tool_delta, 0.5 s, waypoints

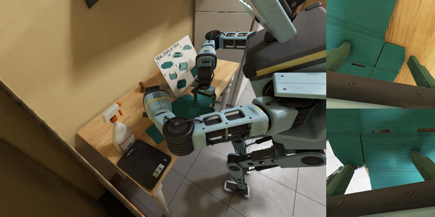R 182 639 683, 5 100 -5, -77 7 64, 109. L -116 636 573, -8 99 8, -72 -11 69, 109. Base. Camera 658, -8 69 72, 99 12 0

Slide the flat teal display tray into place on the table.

R490512502501499497501 L504472501500501492501 B500500500
